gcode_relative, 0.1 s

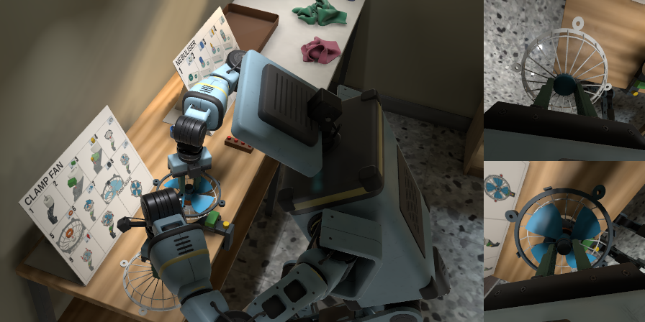R 477 -13 141, 0 -1 -100, -83 -56 1, 31. L 465 308 196, 1 0 -100, -17 -99 0, 39. Base. Camera 229 1087 1303, 7 -73 -68, -98 -17 8

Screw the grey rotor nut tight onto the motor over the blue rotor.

T1 G91 G1 X0.0 Y0.0 Z0.0 A0.0 B0.0 C10.9 S31.0
T2 G91 G1 X0.0 Y0.0 Z0.0 A0.0 B0.0 C0.0 S0.1
